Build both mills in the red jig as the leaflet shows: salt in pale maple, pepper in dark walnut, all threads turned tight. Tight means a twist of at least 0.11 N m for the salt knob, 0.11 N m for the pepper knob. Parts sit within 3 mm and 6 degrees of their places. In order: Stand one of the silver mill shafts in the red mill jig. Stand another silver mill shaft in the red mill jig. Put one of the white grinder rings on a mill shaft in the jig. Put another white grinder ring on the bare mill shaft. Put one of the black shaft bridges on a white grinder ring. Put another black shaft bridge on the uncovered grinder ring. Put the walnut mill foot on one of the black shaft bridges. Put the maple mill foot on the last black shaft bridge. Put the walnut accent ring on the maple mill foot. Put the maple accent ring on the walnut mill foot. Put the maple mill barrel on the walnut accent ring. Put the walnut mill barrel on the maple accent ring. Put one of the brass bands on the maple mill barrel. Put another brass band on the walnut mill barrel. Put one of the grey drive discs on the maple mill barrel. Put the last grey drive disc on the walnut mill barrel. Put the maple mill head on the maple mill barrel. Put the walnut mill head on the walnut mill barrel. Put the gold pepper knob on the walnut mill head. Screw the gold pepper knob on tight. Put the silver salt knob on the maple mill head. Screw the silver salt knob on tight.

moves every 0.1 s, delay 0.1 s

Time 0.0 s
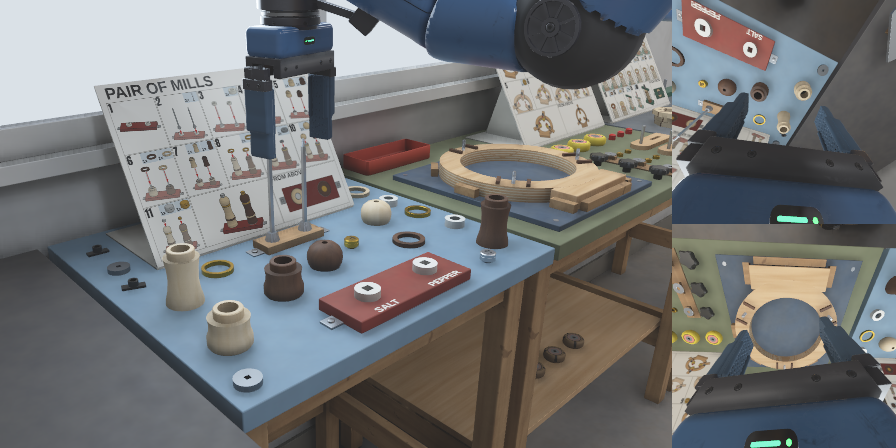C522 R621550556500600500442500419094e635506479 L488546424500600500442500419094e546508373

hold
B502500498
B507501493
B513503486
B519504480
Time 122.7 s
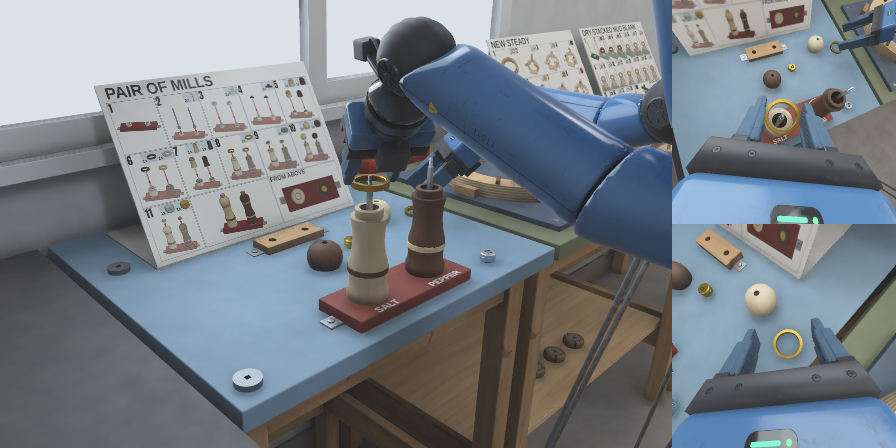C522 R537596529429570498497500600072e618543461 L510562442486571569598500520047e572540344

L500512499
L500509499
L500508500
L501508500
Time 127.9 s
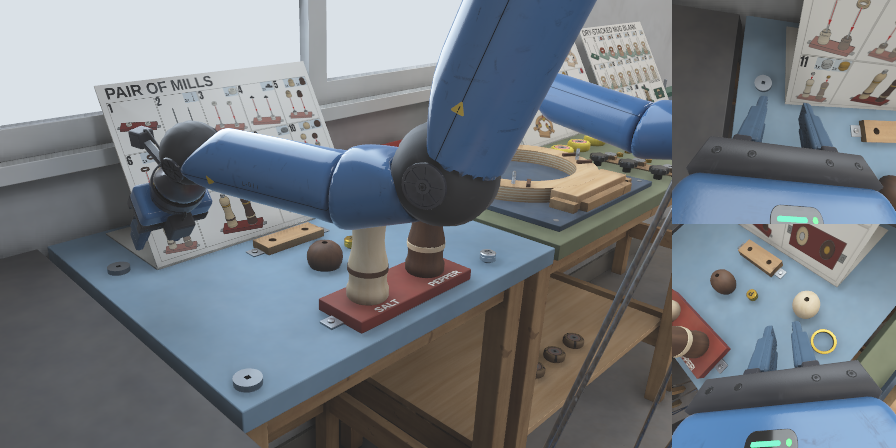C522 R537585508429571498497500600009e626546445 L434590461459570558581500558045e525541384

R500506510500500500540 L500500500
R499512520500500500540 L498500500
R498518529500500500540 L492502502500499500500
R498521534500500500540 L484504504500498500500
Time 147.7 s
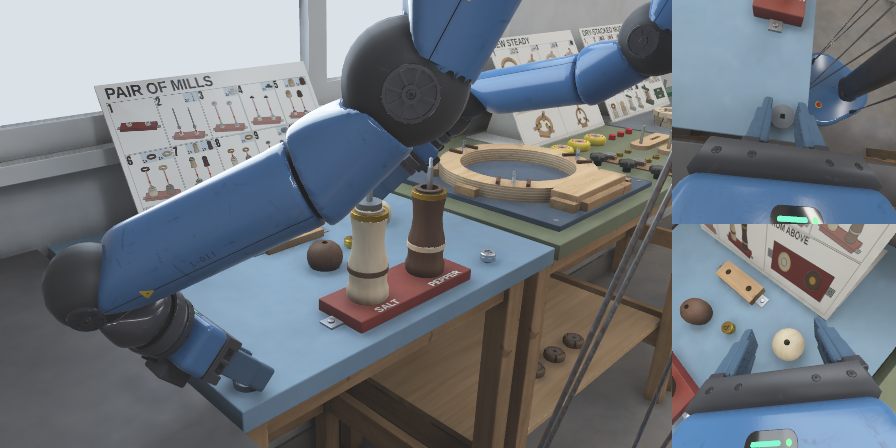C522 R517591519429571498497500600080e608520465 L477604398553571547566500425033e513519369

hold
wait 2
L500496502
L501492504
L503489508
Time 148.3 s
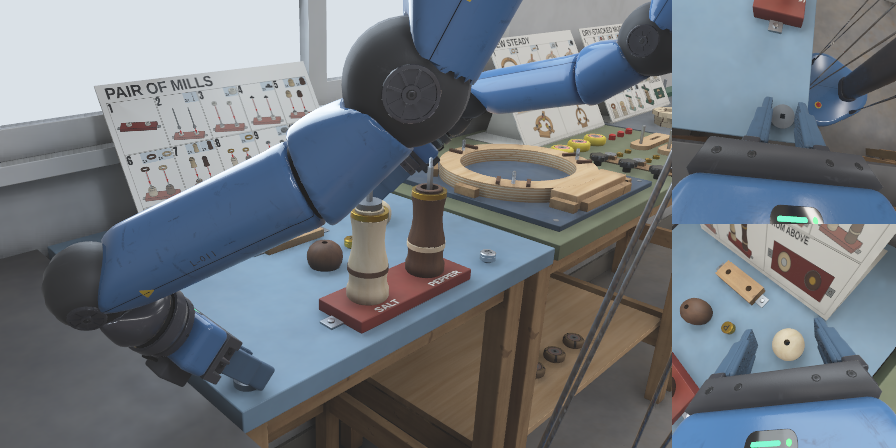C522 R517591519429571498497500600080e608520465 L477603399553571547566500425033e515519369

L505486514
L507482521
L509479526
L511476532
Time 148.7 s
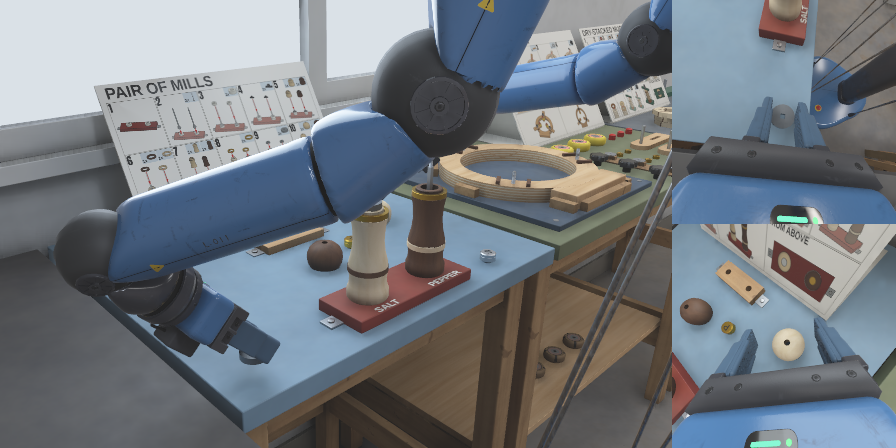C522 R517591519429571498497500600080e608520465 L479596406553571547566500425033e522522371

L513473537
L514471539
L514470540501501499500
L515469539
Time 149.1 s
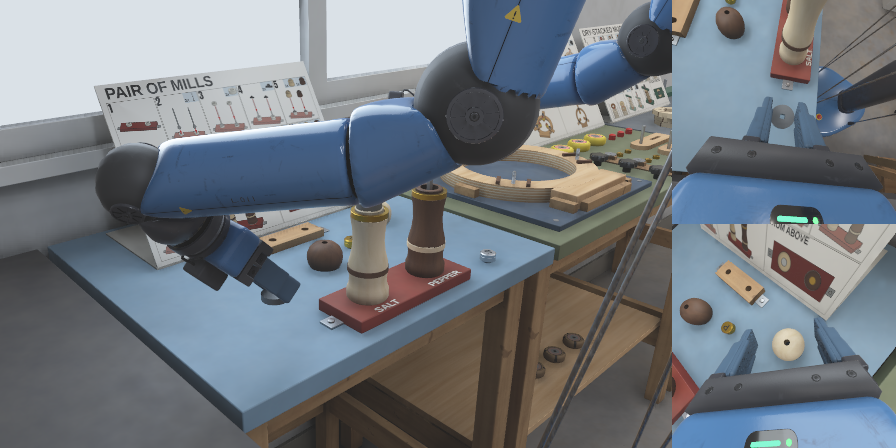C522 R517591519429571498497500600080e608520465 L485584422553571546566500425033e529524374

L517468538
L518468537
L520469536
L525470534
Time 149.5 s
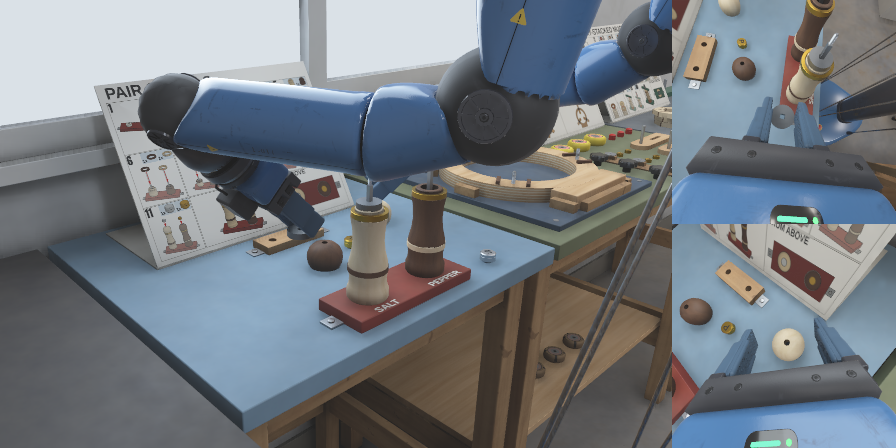C522 R517591519429571498497500600080e608520465 L493570439553571546565500424033e534524376

L529472532
L534475529
L539479526
L544484521
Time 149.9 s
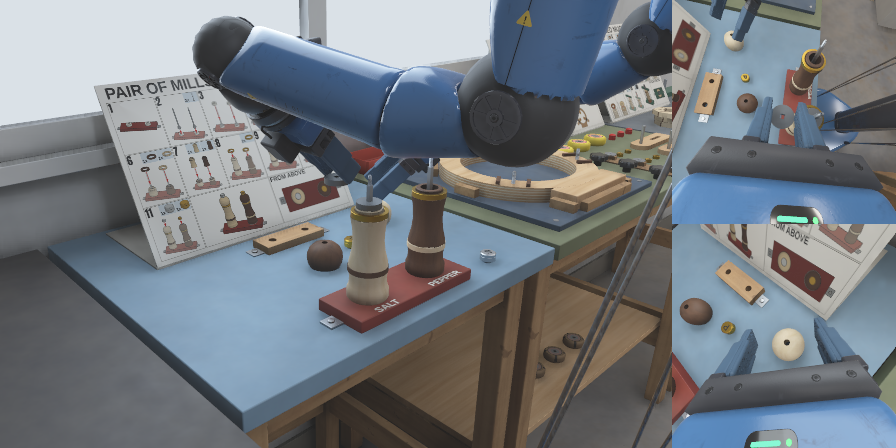C522 R517591519429571498497500600080e608520465 L507559452553571546565500424033e540525376

L546489517
L546493513
L542497510
L533500507
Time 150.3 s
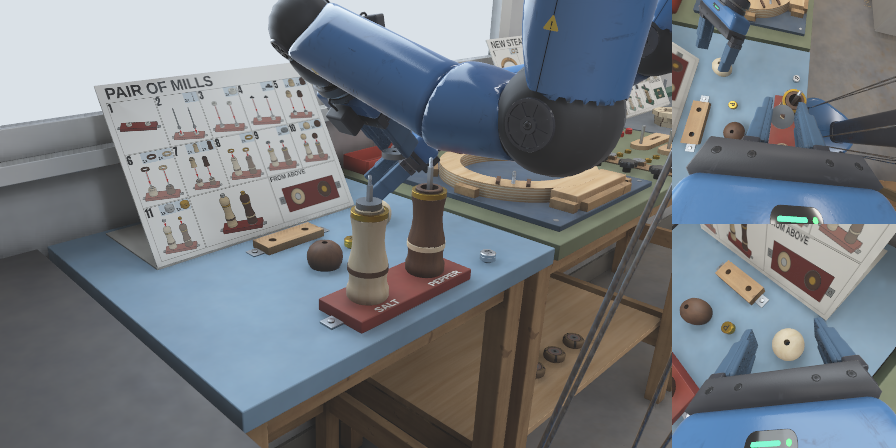C522 R517591519429571498497500600080e608520465 L527554459553571546565500424033e547526371

L522501505
L511500503
hold
hold
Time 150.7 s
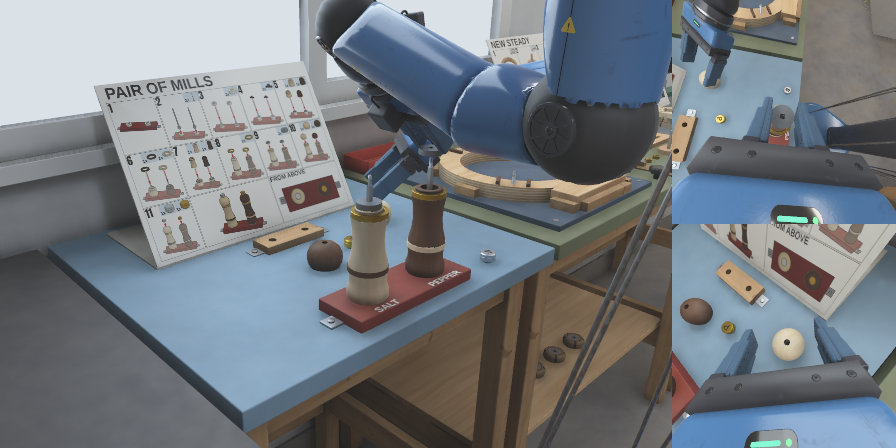C522 R517591519429571498497500600080e608520465 L535554461554571546565500424033e549526369

hold
L500505500
L500509500
L501510499
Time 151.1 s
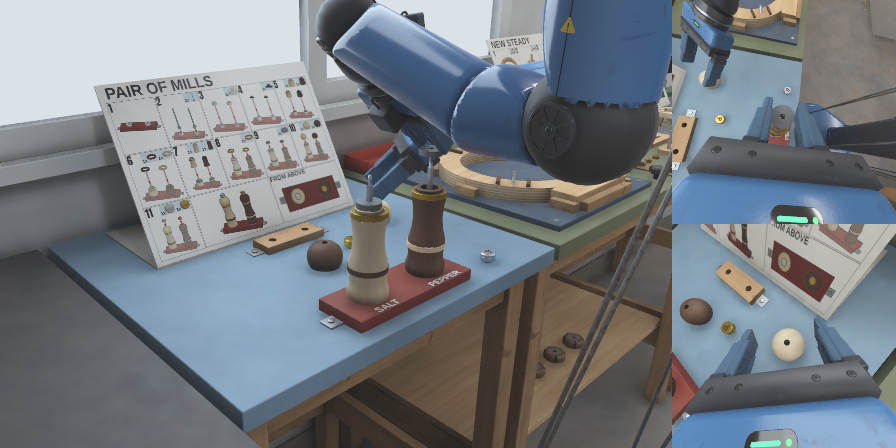C522 R517591519429571498497500600080e608520465 L535556461554570546566500424033e549526369

L500509499
L500510500
L500510500500500501500
L500511500
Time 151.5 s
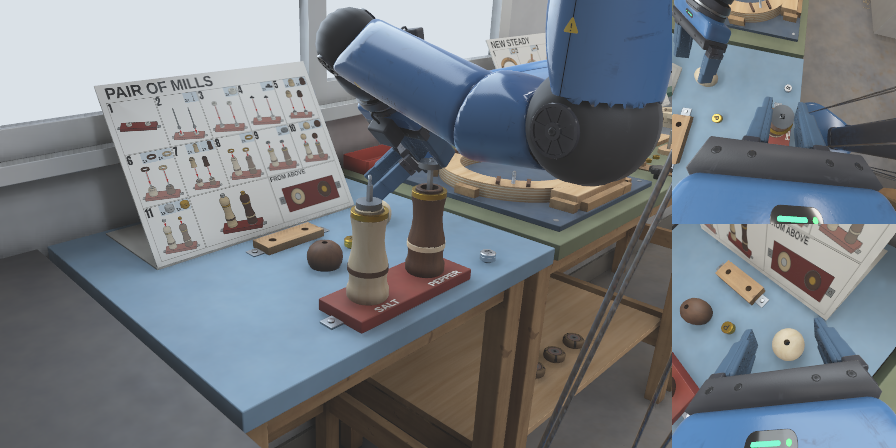C522 R517591519429571498497500600080e608520465 L535560461554571546565500424033e549526368

L500513500
L500513500
L500513499
L500508500500500500500
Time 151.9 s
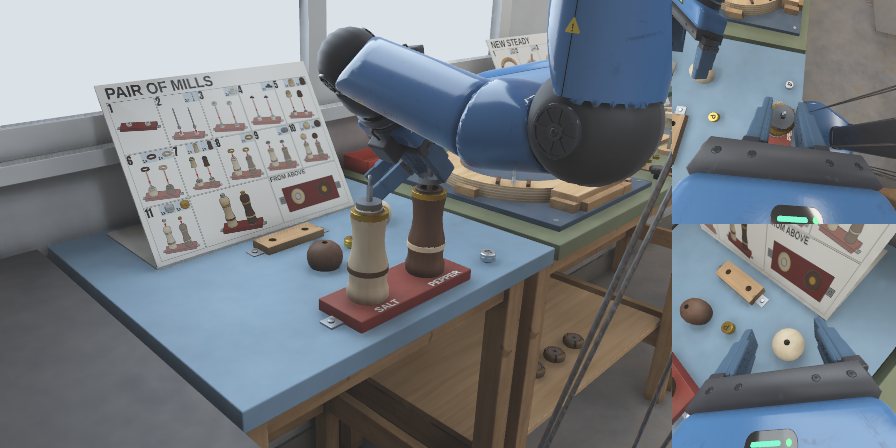C522 R517591519429571498497500600080e608520465 L535566461553571546565500424033e550526368

hold
hold
hold
L500502500499500500521
hold
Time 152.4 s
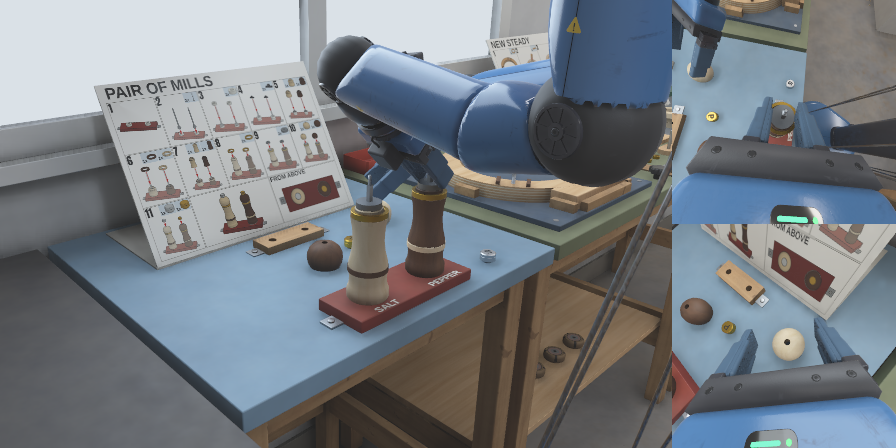C522 R517591519429571498497500600080e608520465 L535567461553571547565500424033e549526368

hold
R500500500
hold
hold
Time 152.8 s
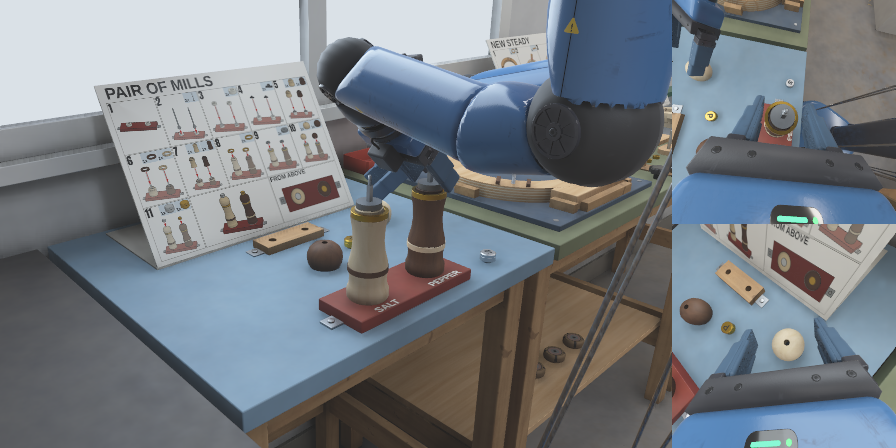C522 R517591519429571498497500600080e608520465 L535568461553571546565500424054e549526368

hold
hold
R500507500 L494495495
R500516500 L488489490
R500521500 L485486487
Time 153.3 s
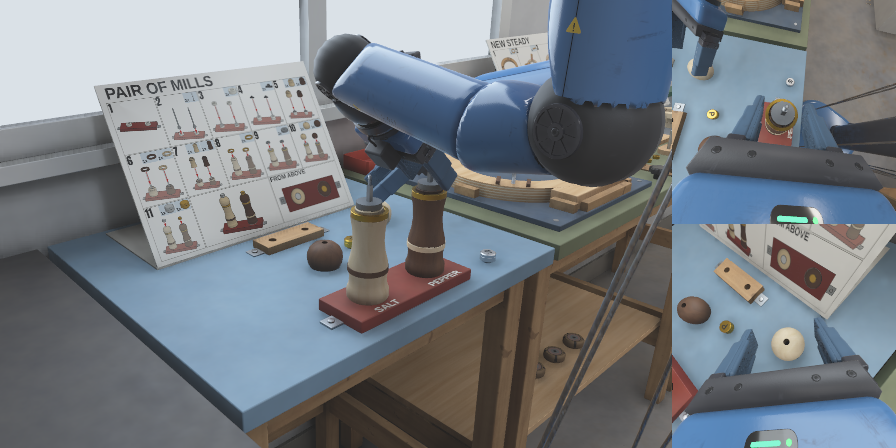C522 R517595519429571497497500600080e606519466 L533565459553571546565500424054e550526368

R500523500 L484486487
R500518500 L480491494
R501512500500500500460 L476497505
R501506500500500499460 L474505514
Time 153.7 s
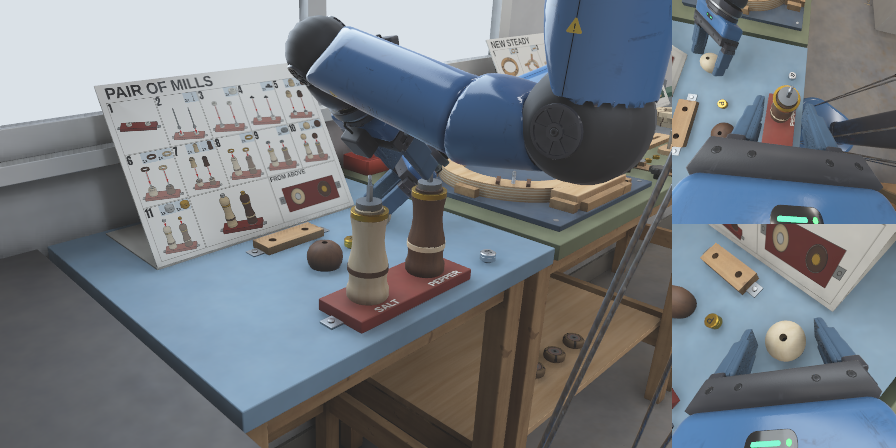C522 R517603519429570497497500600080e602517471 L524561457553571546565500424054e547526371

R500503500500500499460 L471511520
L465516523500499500500
R500500500500500500460 L462519523500498500500
R500500500500500500460 L461521523500497501500
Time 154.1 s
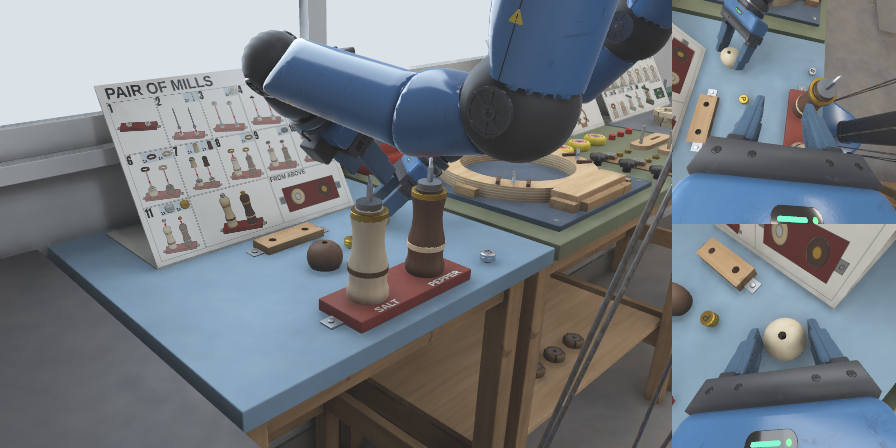C522 R517603519430571497497500600056e602516471 L509568466554570547566499425054e535524383

R500500500500500500490 L461521523500496501500
R500500500500500500490 L464521522500496501500
R500500500500500500490 L468519520500496501500
L474515515500496501500
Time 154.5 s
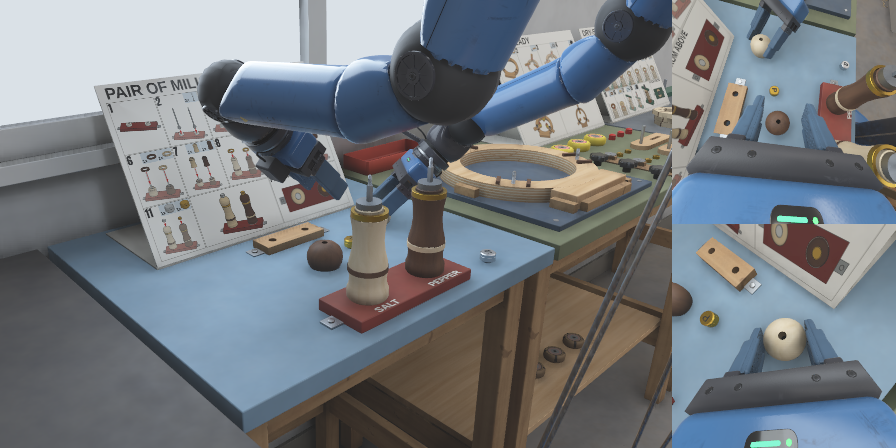C522 R517603519430571497497500600056e602516472 L494577476551570550570500429054e521518394

L482510510500497501500
L491505505
hold
hold
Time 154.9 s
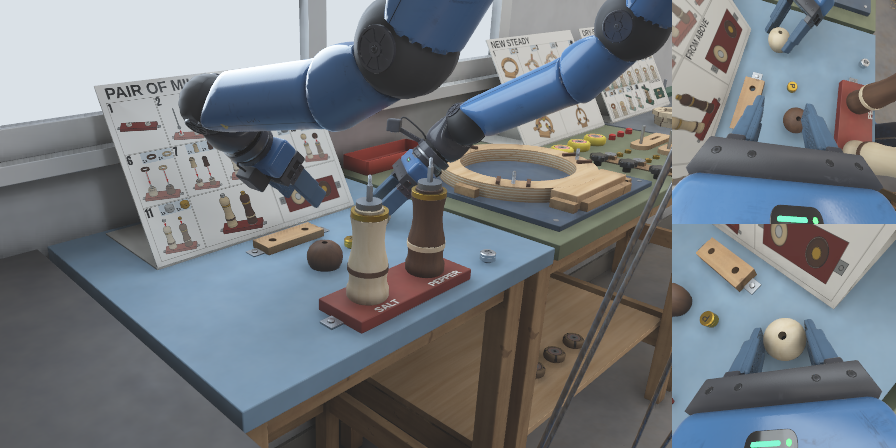C522 R517603519430571497497500600055e602516472 L488580479549571551572500430054e516515398

R500500499
hold
hold
R500496498
R500493496
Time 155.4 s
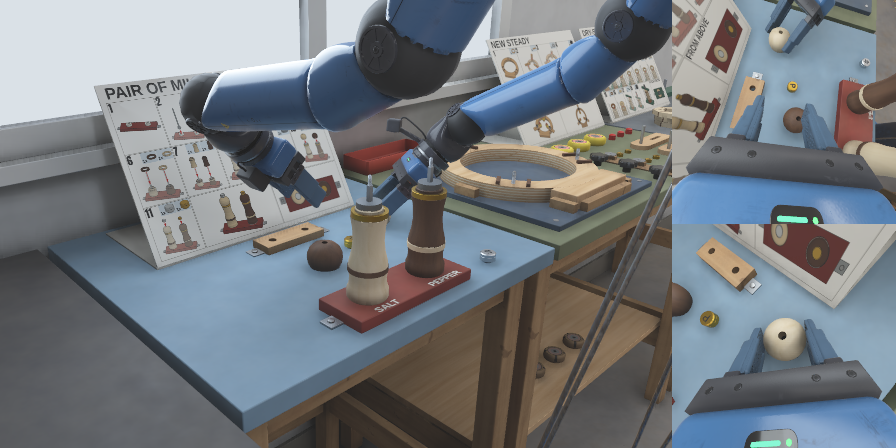C522 R517603519430571497497500600055e602517471 L489580479549571551572500430054e517515398

R498489492500498501500
R498487487500496501500
R497485481500495501500
R496483474500493501500
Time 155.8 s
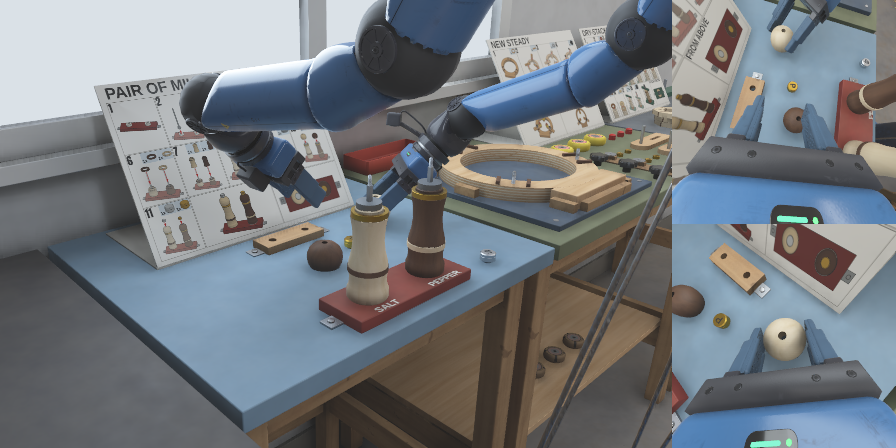C522 R516599515430571495493500600055e606520465 L489580479549571551572500430054e517515398

R496480468500491501500
R496476463500490501500
R496473460500489501500
R496471459499489501500
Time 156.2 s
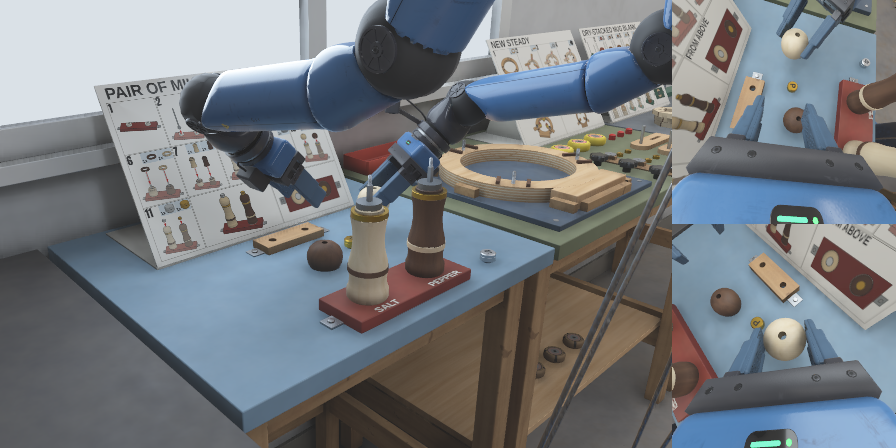C522 R514589500430570486479499598055e612523456 L489580479549571551572500430054e517515398

R497470458499490500500
R498470459500490500500
R498469459500489500500
R498469459499489500500
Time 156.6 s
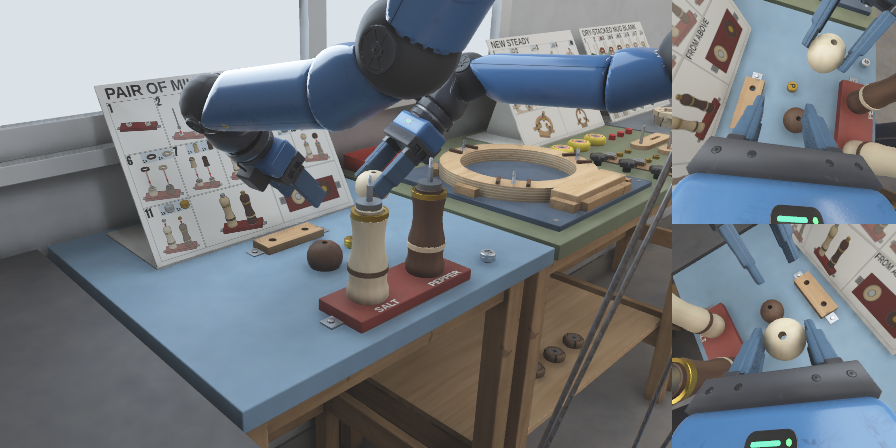C522 R513576482433570475465499594055e617525449 L489580479549571551572500430054e517515398

R497469460499490500500
R497470460499490500500
R496470459499489501500
R495472458500489501500
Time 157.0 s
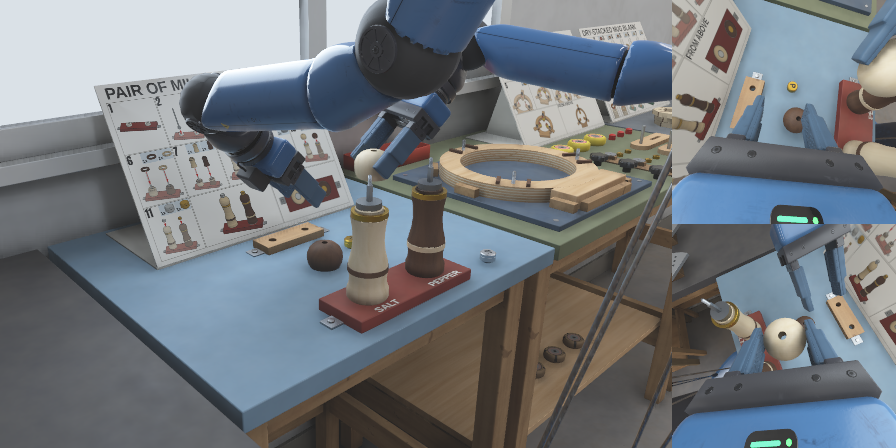C522 R512562464438570465451500587055e618525446 L489580479549571551572500430054e517515398

R495477458500490500500
R496483460500491499500
R497490465500492500500
R498496471499493500500
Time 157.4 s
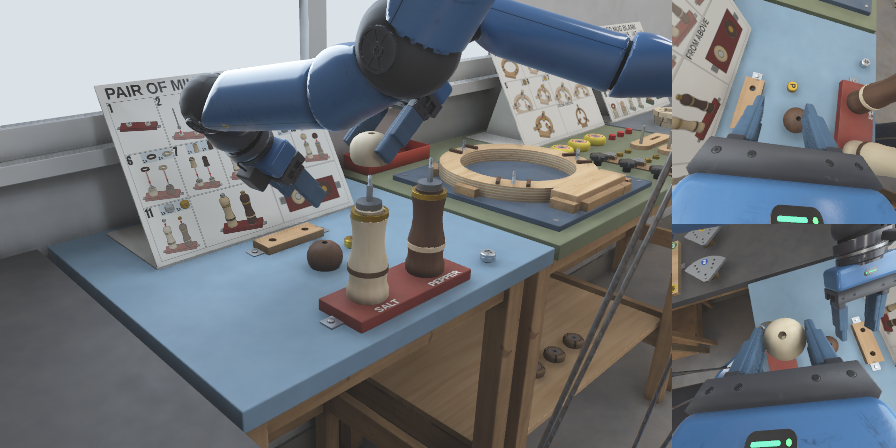C522 R510554446444571457439500579055e617525445 L489580479549571551572500430054e517515398

R499500478499495500500
R500502485500497500500
R501502493
hold
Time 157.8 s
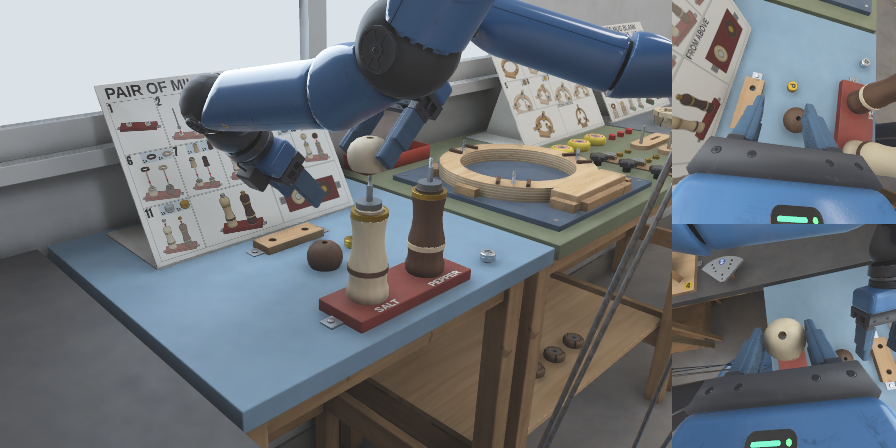C522 R509554438447571453434500575055e616525444 L489580479549571551572500430054e517515398

R500499500
hold
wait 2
R500506500
R500511500
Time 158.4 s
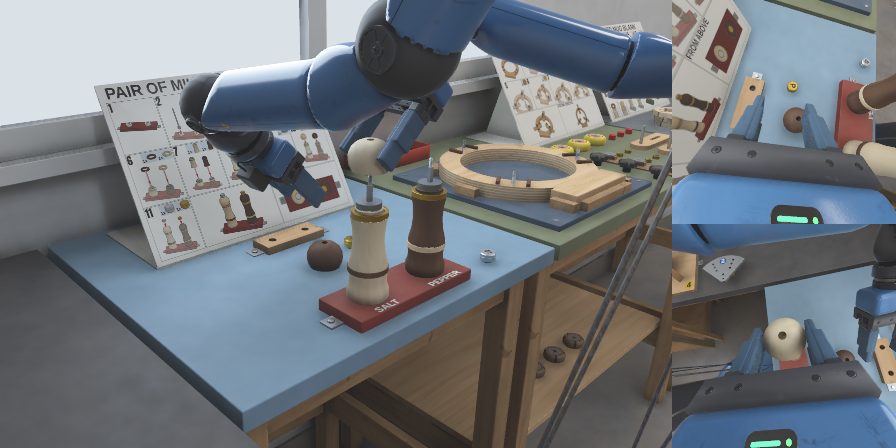C522 R509554438447571453434500575055e616525444 L489580479549571551572500430054e517515398

R500513500
R501513500
R501513500
R501514500
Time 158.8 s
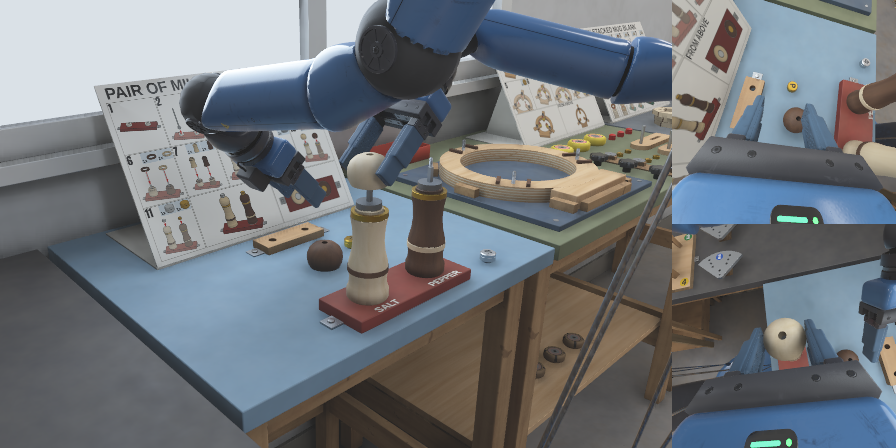C522 R509560438447571453434500575055e617525444 L489580479549571551572500430054e517515398

R500513500
R500512499
R500510499
R501509500
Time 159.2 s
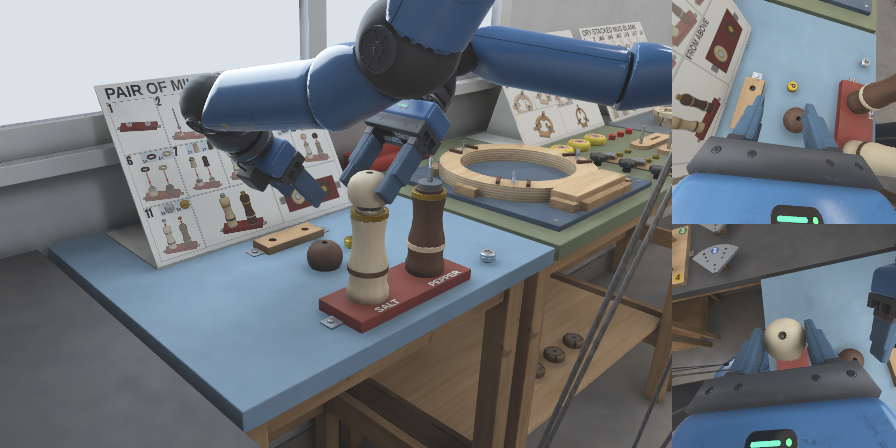C522 R509566437447571453434500575055e617525444 L489580479549571551572500430054e517515398

R501505500
hold
R500501500
hold
R500501500500500500521
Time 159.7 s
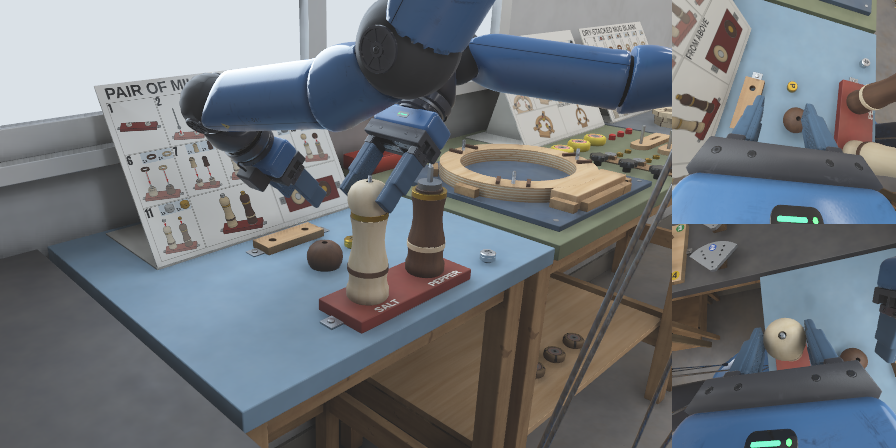C522 R509567437447570453434500575055e617525444 L489580479549571551572500430054e517515398

hold
hold
hold
hold
hold
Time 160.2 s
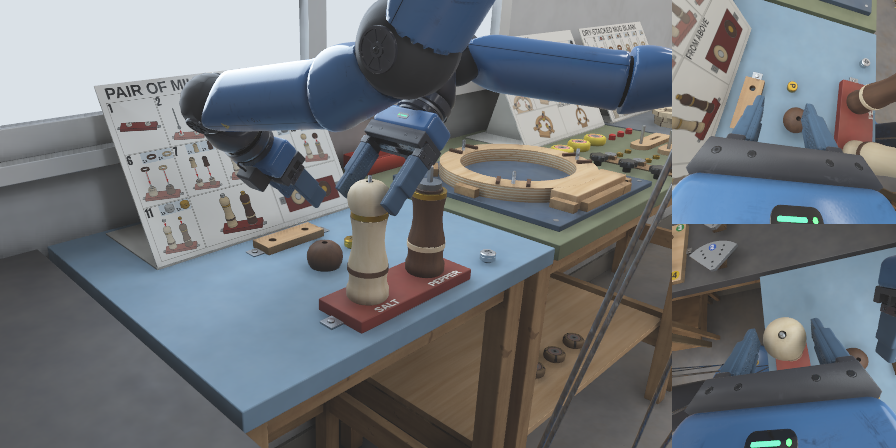C522 R509568437447570453434500575076e617525444 L489580479549571551572500430054e517515398

hold
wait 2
R505494505 L492495501500498500500
R511489510 L483490501500497500500
R515486513 L475485501500496500500
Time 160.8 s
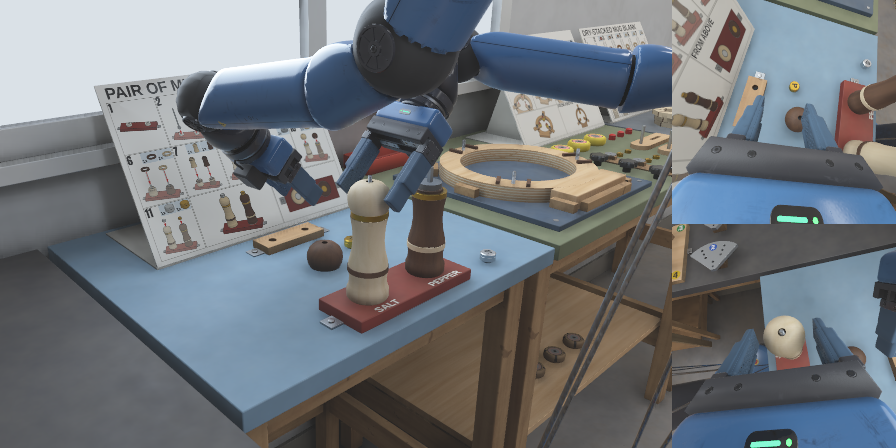C522 R511565440447570453434500575076e619526444 L485578479548571552573500432054e515514398

R515485515500500500503 L471484502500496500500
R512488518 L473484502500496500500
R506492521500501500500 L477486501500496500500
R496496525500503500500 L483491501500497500500
